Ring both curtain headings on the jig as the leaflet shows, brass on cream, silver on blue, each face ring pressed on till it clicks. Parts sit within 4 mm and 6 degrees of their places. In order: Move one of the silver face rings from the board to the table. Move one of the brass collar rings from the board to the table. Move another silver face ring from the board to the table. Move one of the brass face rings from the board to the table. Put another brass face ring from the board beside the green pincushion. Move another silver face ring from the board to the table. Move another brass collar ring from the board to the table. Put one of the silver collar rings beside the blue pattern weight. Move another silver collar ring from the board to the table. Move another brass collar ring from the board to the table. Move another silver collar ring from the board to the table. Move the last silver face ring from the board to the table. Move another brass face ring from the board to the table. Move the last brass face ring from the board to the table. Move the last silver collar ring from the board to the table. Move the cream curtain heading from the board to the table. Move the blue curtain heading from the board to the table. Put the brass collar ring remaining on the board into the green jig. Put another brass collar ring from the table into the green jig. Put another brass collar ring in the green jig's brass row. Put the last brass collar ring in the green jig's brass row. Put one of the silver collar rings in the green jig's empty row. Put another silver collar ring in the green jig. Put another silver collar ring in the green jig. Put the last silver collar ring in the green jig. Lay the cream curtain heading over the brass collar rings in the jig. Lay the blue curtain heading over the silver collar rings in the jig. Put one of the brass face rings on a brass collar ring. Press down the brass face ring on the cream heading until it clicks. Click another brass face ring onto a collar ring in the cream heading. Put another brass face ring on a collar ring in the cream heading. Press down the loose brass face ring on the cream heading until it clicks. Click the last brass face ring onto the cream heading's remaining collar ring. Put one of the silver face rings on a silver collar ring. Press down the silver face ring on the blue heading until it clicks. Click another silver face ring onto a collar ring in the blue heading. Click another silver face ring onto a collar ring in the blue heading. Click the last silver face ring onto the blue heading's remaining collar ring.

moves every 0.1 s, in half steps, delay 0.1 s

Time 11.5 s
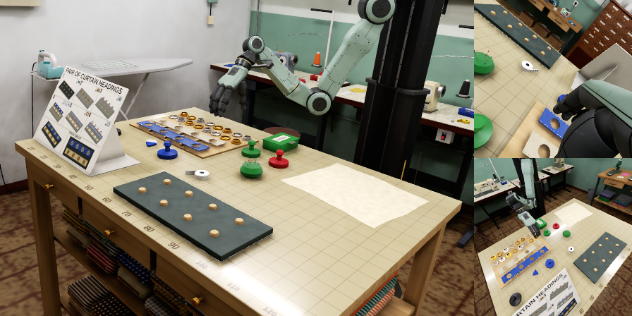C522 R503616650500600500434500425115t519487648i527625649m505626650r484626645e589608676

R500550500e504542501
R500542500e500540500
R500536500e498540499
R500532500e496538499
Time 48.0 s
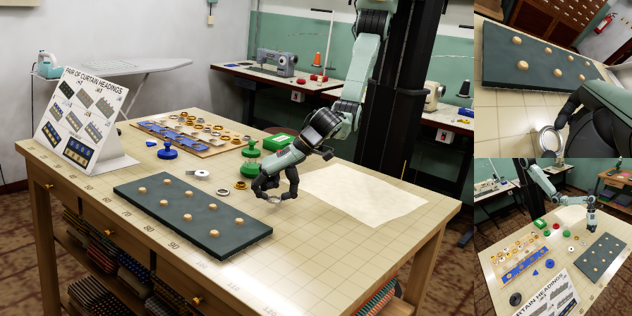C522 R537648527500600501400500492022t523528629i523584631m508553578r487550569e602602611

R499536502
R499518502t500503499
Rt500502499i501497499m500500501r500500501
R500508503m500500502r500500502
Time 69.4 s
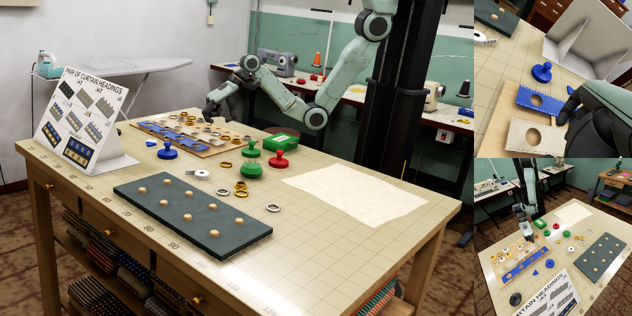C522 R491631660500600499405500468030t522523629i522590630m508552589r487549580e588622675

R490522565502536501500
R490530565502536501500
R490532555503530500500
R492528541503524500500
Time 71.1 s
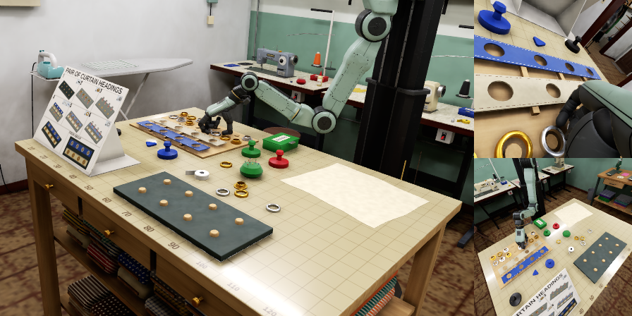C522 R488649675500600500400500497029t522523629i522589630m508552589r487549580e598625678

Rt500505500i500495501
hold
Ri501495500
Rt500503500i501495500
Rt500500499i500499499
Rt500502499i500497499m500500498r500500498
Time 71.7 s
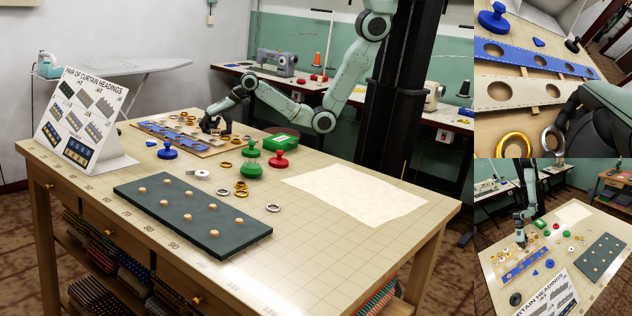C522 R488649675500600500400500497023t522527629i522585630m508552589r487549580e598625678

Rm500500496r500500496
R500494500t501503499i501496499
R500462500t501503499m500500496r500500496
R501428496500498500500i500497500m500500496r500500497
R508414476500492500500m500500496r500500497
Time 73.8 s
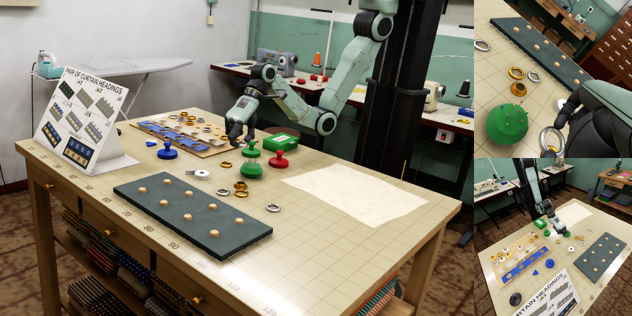C522 R515630589500600501445501416022t522528629i523584631m508554578r487550569e590619652

R532500395498466499500
R532500395498466499500
R532500395497468500500
R531506399497468500500
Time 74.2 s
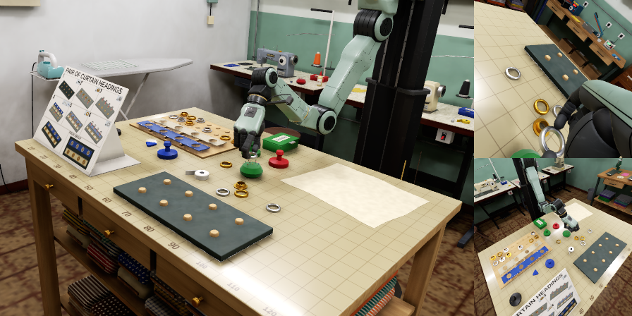C522 R523630565500600501468501405022t522528629i523584631m508554578r487550569e586614641

R527518408497470500500
R519542440497482500500
R507566473497492500500
R501570496t501503499i501495498
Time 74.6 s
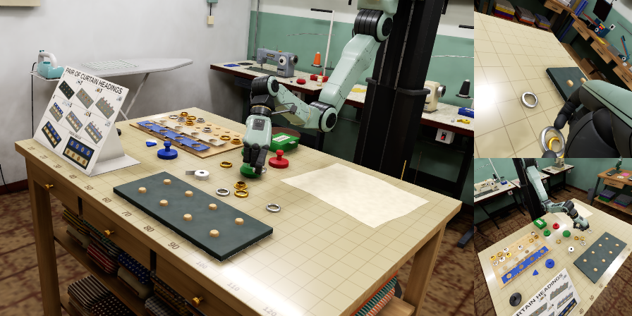C522 R527637551500600501483501401022t522528629i523584631m508554578r487550569e586611635

R499564502
R499552502
R499538502
R499520502
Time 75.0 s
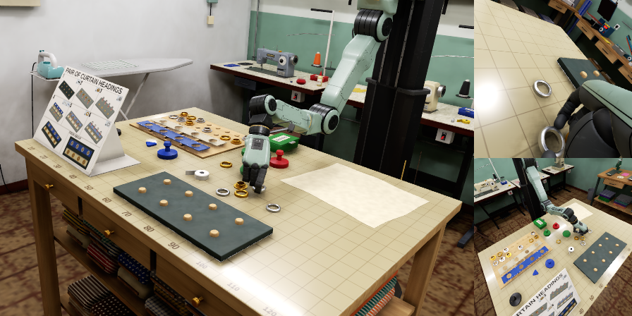C522 R527650551500600500484500401022t523528629i523584631m508554578r487550569e589613638

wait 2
Rt500502499i500498499
Rt500500501i500499500
R500500500t500499500i500501500
hold
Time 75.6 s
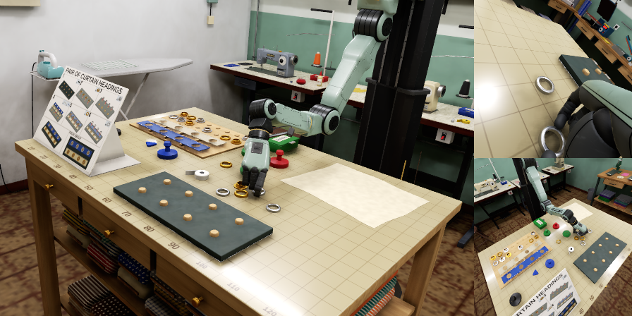C522 R527651551500600500484500401023t523527629i523584631m508554578r487550569e589614638

R499498502t500498500i500502500
R500492503t500498500i500502500
R500462500t499495501i499505500m500500501r500500501
R499430502t499497500m500499506r500499505
R497412515500506500500m500500507r500499507
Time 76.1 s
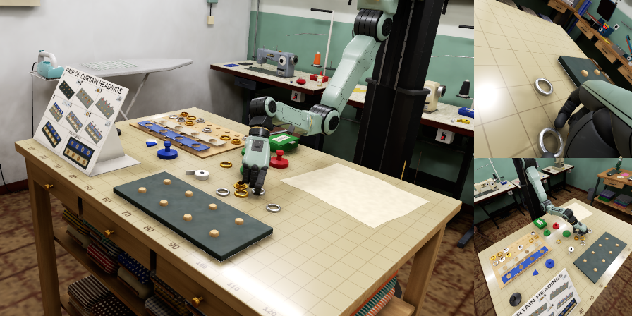C522 R527645551500600500483500401029t523523630i522588631m508553579r487550570e587612637

R495414534501516498500m500500507r500499507
R490444557501524498500m500500505r500499505
R486476577501532498500m500499504r500499503
R486494584501536498500
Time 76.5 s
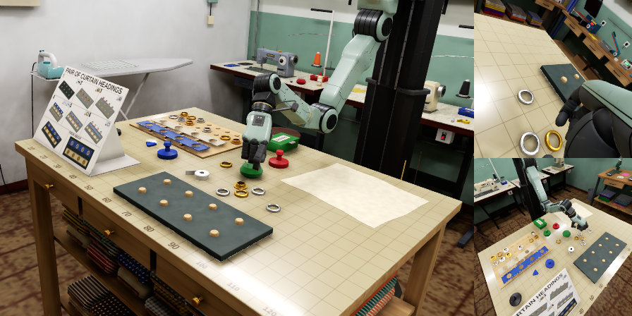C522 R525630561500600500470500405030t522522629i522590631m508553588r487549578e588615641

R486498584503536500500r500500501
R486500584503536500500
R486502584500536500500
R485502585500536500500
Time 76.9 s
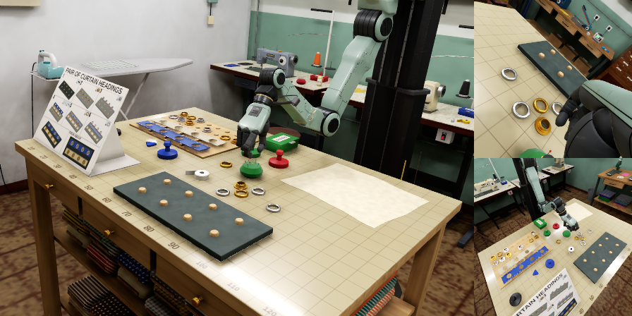C522 R522629579500600499444500417030t522522629i522590631m508552589r487548580e594621650

R485502585503536500500
R486502584503536500500
R484500583503536500500
R485500585503536500500
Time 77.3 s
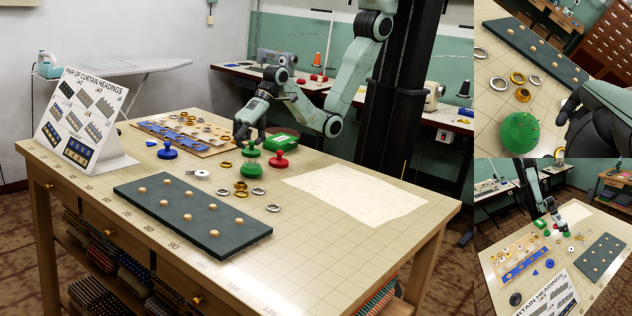C522 R519629600500600499421500438030t522522629i522590631m508552589r487548580e599624658

R485502585503536500500
R486500584502536501500
R486500584502536501500
R485502585501536498500
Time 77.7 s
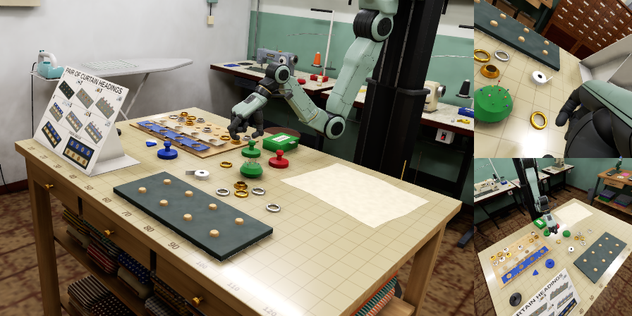C522 R516629617500600499409499459030t522522629i522590631m508552589r487548580e603626663

R485502585501536498500
R486504584503536500500
R486510584503536500500
R485522585502538501500
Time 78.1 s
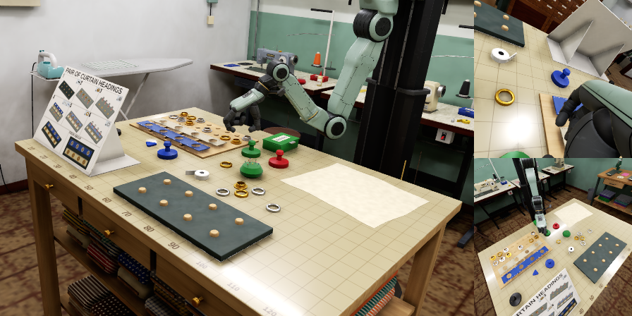C522 R513630636500600499401500485030t522522629i522590631m508552589r487548580e605627667

R484532583502536501500
R488536571503530500500
R492534556503524500500
R495520531502514501500
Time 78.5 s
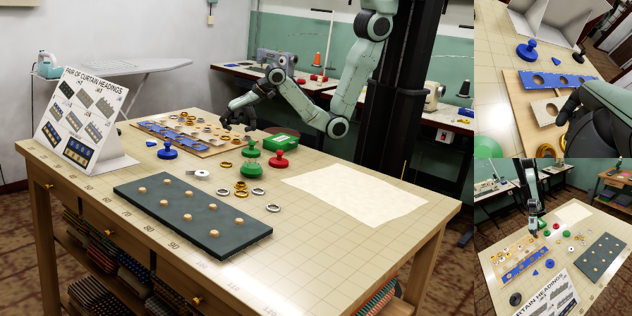C522 R510637654501600499401501512030t522522629i522590631m508552589r487548580e609629671

hold
hold
R500500500
R500504500
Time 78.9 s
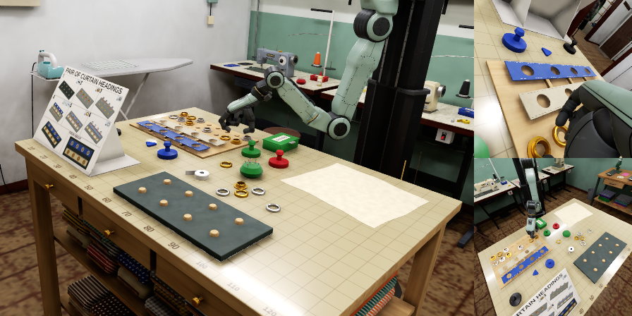C522 R510638655500600500401500514030t522522629i522590631m508552589r487548580e610629671

R500526500
R500550500
R500550500
R500540500
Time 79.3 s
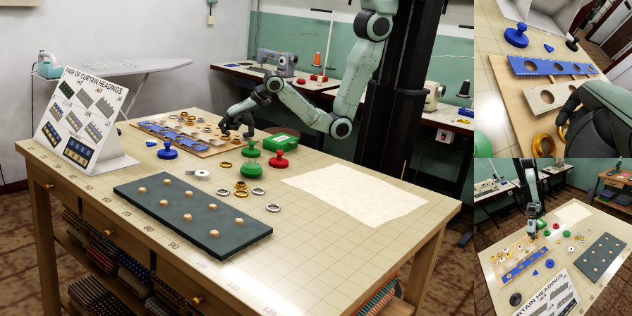C522 R510646655500600500401500514030t522522629i522590631m508552589r487548580e614630672

R500522500
hold
hold
Rt500503499i500497500
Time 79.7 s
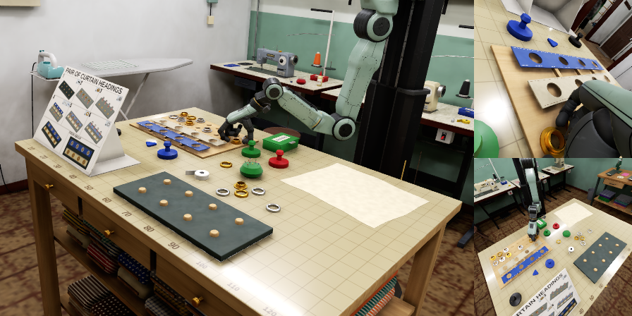C522 R509649655500600500401500514029t522523629i522590630m508552589r487548580e615630673

Rt500505499i500495500
Rt500504500
R502502501t500504500i500495500
Rt500503500i500496500
Rt500503500i500496501
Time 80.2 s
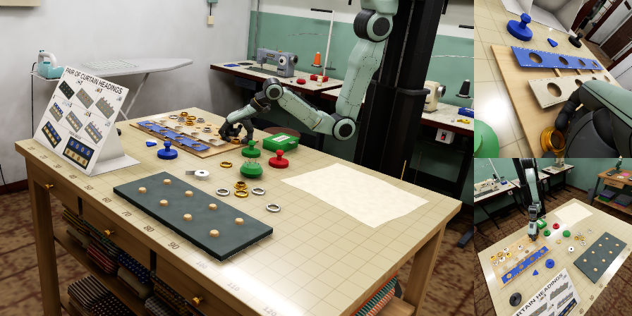C522 R510649655500600500401500514022t522527629i523584630m508552589r487548580e616630673

Rt500500499i500499500
Rt500502499i500497499m500500497r500500497
R500484500m500500496r500500496
R500446500t501504499i501495499
R497418488m500500496r500500497
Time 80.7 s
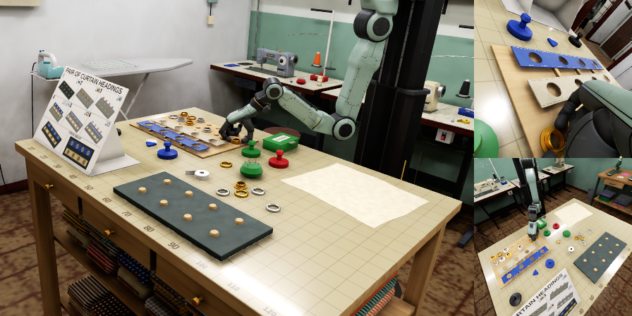C522 R510646655500600500401500514021t522528629i523584630m508552586r487549576e613629672

R493412465t500504499m500500496r500500497
R486432438501498498500m500500496r500500497
R480464411501496498500m500500496r500501497
R479488396500494500500m500500496r500501497
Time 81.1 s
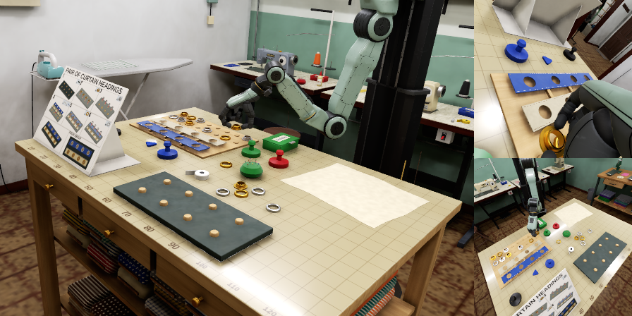C522 R507630645500600500401500513021t523528629i523584631m508552581r487549573e601626665

R479496393500494500500
R479498396m500501497r500501497
R479498396497496500500
R479500396497494500500
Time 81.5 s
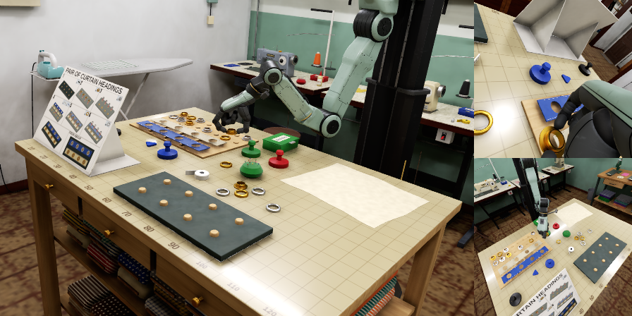C522 R502630618500600501400500509022t523528629i523584631m508553577r487550569e594621655

R479500396499494502500m500501499r500502498
R478498395499496502500
R479498396499496502500
R479500396499494502500
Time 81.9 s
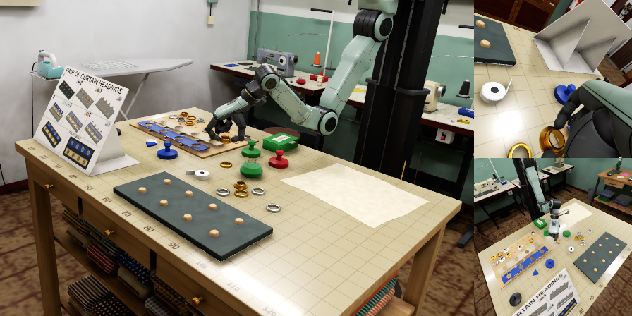C522 R497630595500600501400500505022t523528629i523584631m508554576r487552567e587615643

R479500396497494500500
R478498395497496500500
R478498395499496502500
R479506400499496502500
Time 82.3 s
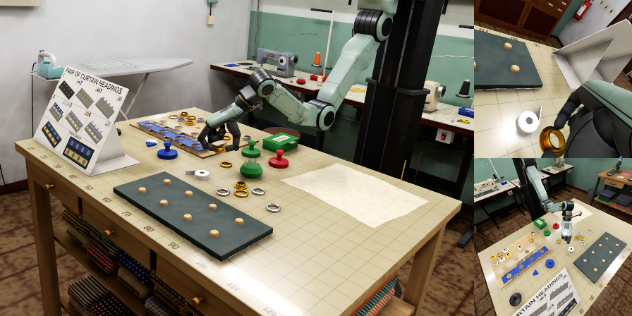C522 R493630571501600501400501502022t523528629i523584631m508554576r487552567e581604629

R479516406496496502500
R485534429496496502500
R493556463
R497568490
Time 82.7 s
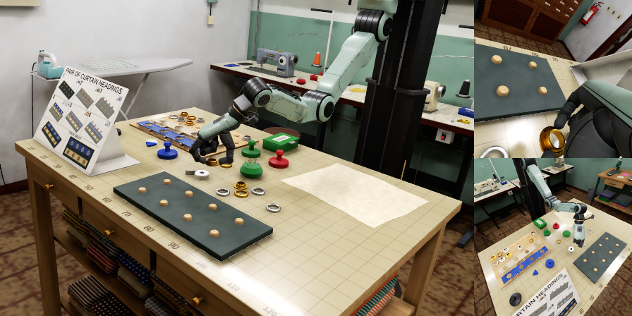C522 R490635556501600501400501499022t523528629i523584631m508554576r487552567e578596621

R499568502
R499558502
R499542502
R499526502
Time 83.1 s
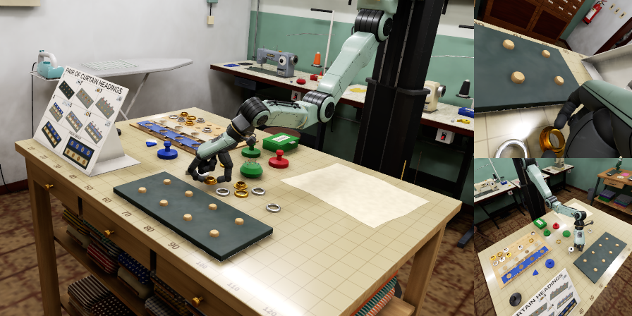C522 R489650555500600500400500499022t523528629i523584631m508554576r487552567e579598622

hold
Rt499502499i500497499m500499502r500499502
Rm500499503r500498503
Rm500499503r500498503
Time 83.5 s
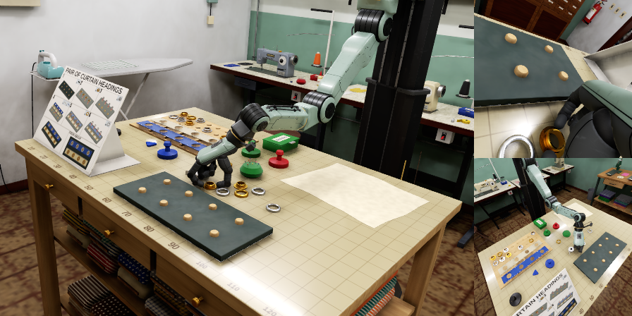C522 R489651555500600500400500499022t522528629i523584630m508553577r487551569e579598622

Rm500500503r500499503
Rm500500501r500500501
Rt500501500i500499500m500500499r500500499
Rt500499500i500501500
R500500500r500500499
R500498500t500498500i500502500
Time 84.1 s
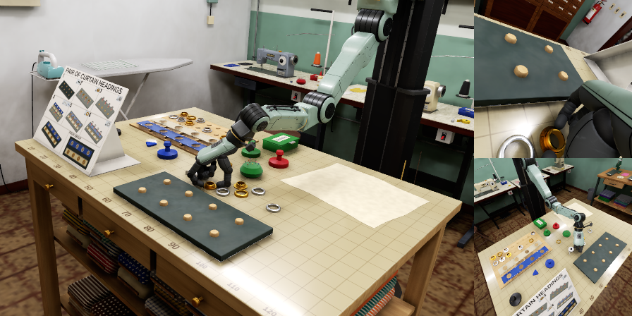C522 R489651556500600500400500499023t522527629i523584630m508553578r487550570e579598622

R500496500
R500490500t500497500i500504500m500500503r500499503
R500462500m500499507r500499506
R500430503m500500507r500499507
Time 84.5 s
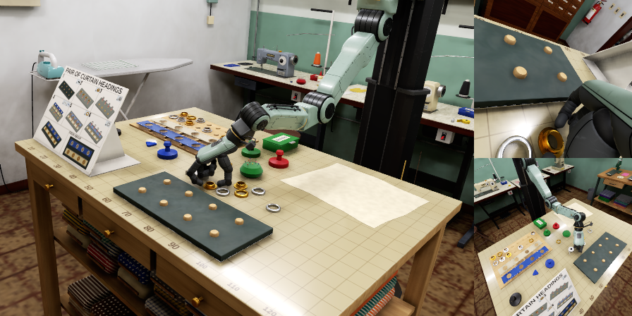C522 R489645556500600500400500499027t522524629i523588630m508552583r487549574e579598622

R504414518500498500500m500500507r500499506
R510416537503496500500
R517444562501494498500m500500503r500500502
R522476582501492498500
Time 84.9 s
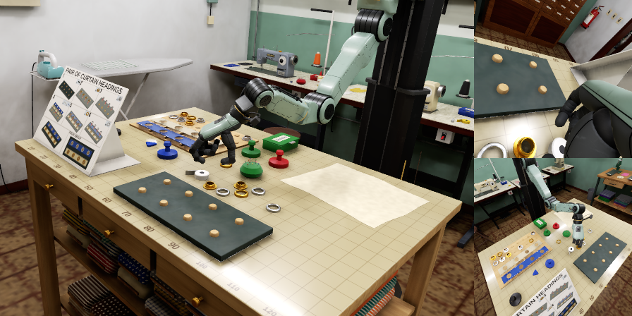C522 R492630566499600500400499496028t522524629i523589630m508552589r487548579e580602626

R525494595501490498500r500500501
R529498600501490498500
R529502603501490498500
R529502603501490498500
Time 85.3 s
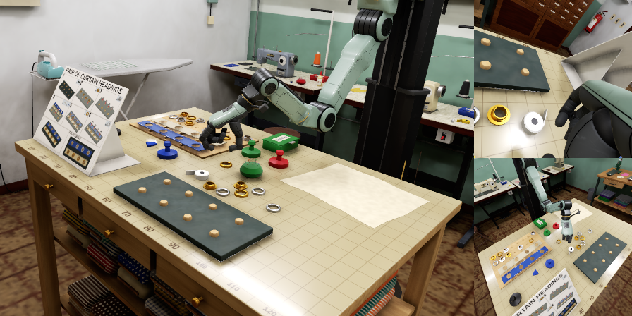C522 R498629585499600500401499489028t522524629i523589630m508552589r487548579e587614640

R528502602501492498500
R526502603501492498500
R528502602501490498500
R529502603502490497500
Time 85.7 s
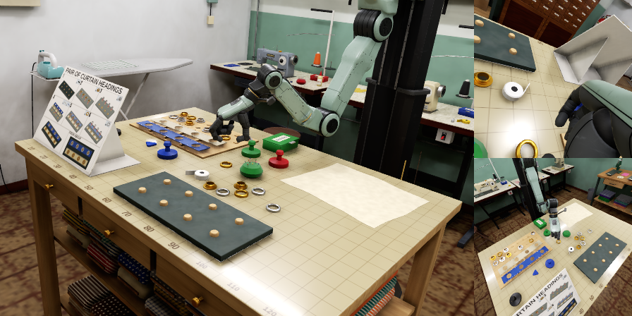C522 R504629607499600499402499482028t522524629i523589630m508552589r487548579e594622654

R529502603502490497500
R528502602501490498500
R528502602501490498500
R529502603501490498500
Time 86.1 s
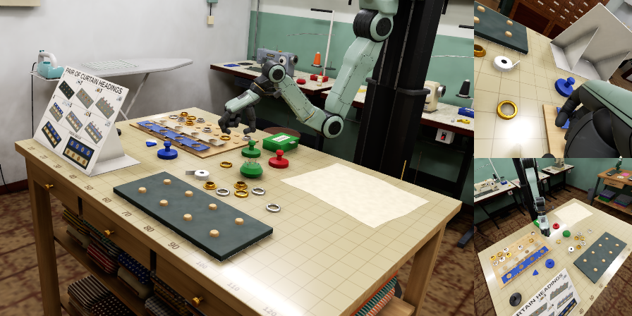C522 R510629630499600500403499474028t522524629i523589630m508552589r487548579e602626666

R529504603501490498500
R528506602501492498500
R527518599501492498500
R525530595501490498500
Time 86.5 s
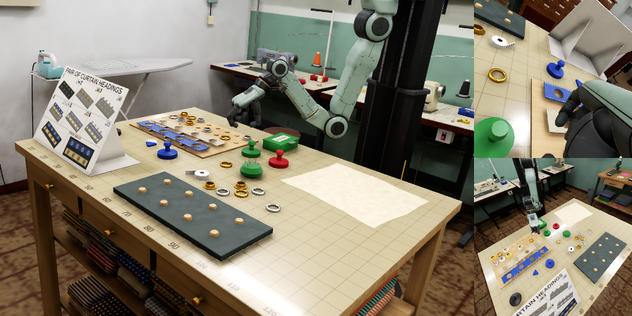C522 R517631653499600500406499467028t522524629i523589630m508552589r487548579e610629674

R521536580501492498500
R517534562501494498500
R511524535
R503510512
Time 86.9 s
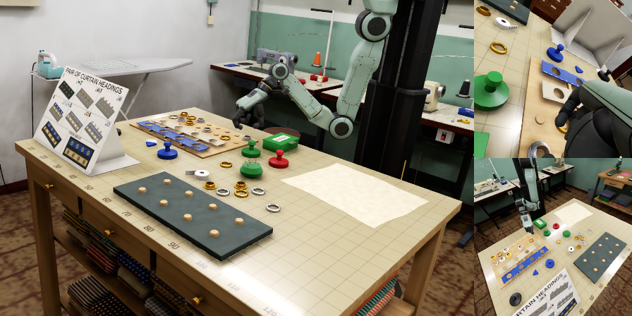C522 R521638666500600499407500462028t522524629i523589630m508552589r487548579e617630677

hold
hold
R500526500
R500552500
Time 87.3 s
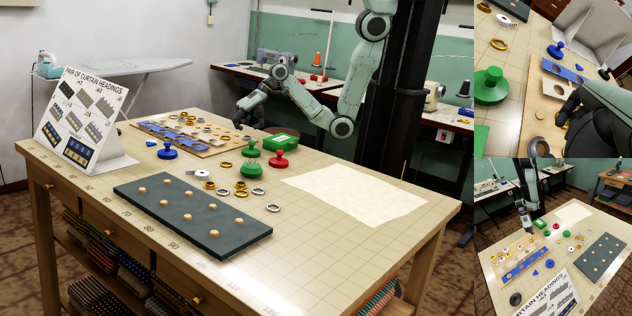C522 R521640667500600500407500462028t522524629i523589630m508552589r487548579e618630677

R500552500
R500540500
R502522501
hold
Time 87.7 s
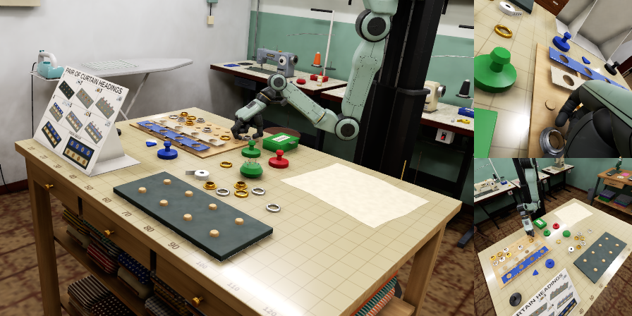C522 R521649667500600500407500462028t522524629i523589630m508552589r487548579e623631677

R500502500i499500501
R500502500502500501500
hold
hold
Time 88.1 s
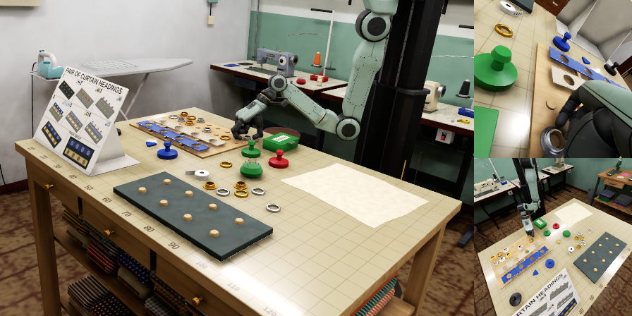C522 R521649667499600500407500462028t522524629i522588630m508552589r487548579e624631677

Rt500502500i500499501
Rt500505500i501495501
Rt500505500i501495500
Rt500504500i501495500
Rt500503500i500495500
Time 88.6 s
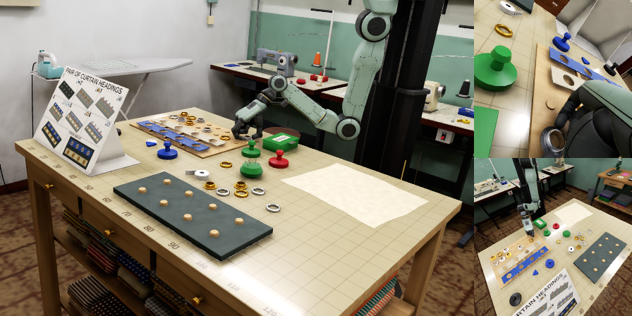C522 R521649667499600500407500462022t522528629i523584630m508552589r487548579e624631677

Rt500500499i500498499
Rt500502499i500496499m500500497r500501497
Rm500500496r500500496
R500496500t500504499
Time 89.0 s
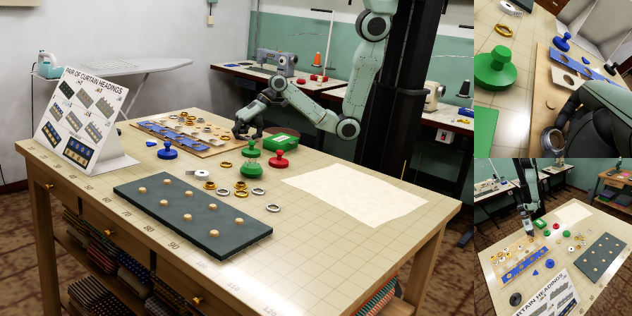C522 R521649667500600500407500462022t522527629i523584630m508553587r487549578e623631677

R500466500i501495499m500500496r500500497
R498432496t500504499m500500496r500500497
R487416483
R473418466i501494498m500500496r500501497
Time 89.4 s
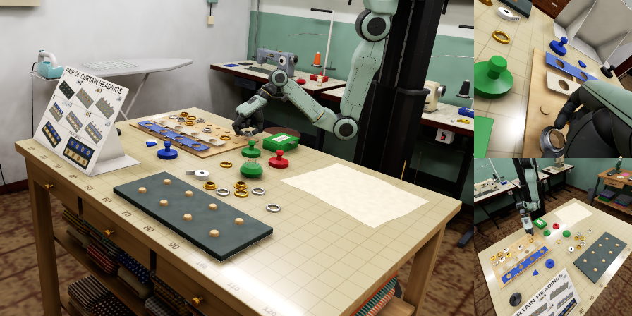C522 R520639666499600501407500462022t522528629i523584631m508553582r487549574e616630677

R455446443
R441478425498498499500t500505498m500500496r500501497
R436494419m500501497r500501497
R434496417500498500500
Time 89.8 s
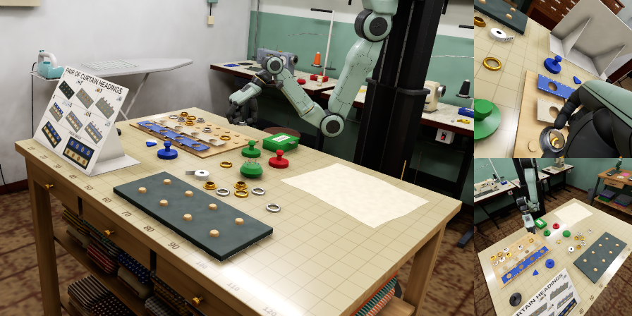C522 R510630652500600500408500462022t522528629i523584631m508553578r487550570e600626673

R436498419
R436500419499498502500m500501499r499501499
R436500419
R434500417498498503500
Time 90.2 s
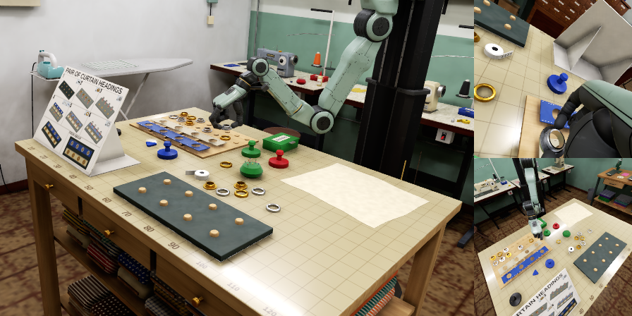C522 R495630634501600501408502460022t523528629i523584631m508554576r486551568e587620665

R435500416
R436500419499498504500
R436500419
R436500419499498502500
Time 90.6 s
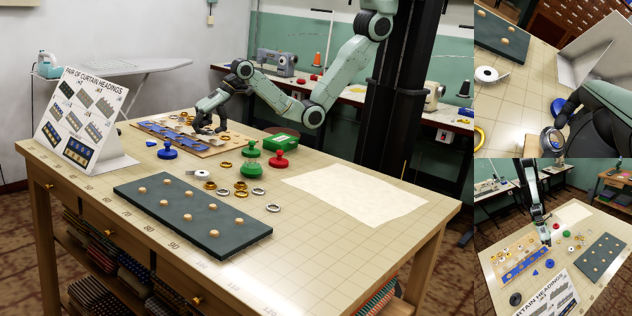C522 R480630616501600501409501459022t523528629i523584631m508554576r486551568e575612656

R436500419
R434502420498498503500
R438512425
R448526435
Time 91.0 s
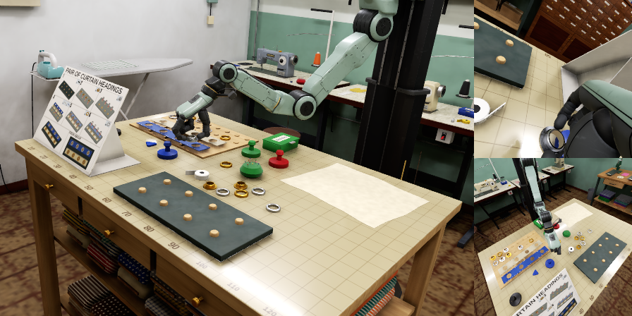C522 R464631596501600501409502458022t523528629i523584631m508554576r486551568e564599646

R469548460
R488564486
R497568500
R500562503
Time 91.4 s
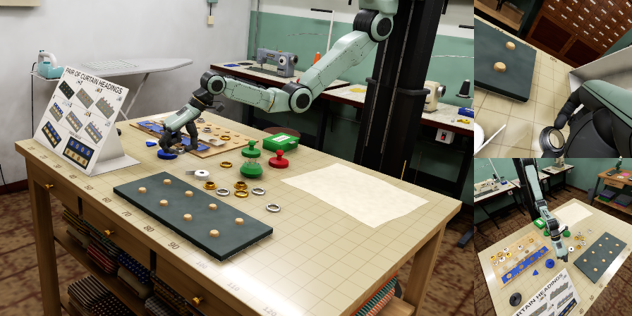C522 R460641590501600501409501458022t523528629i523584631m508554576r486551568e562597643

R500552503
R499536502
R499518502
hold
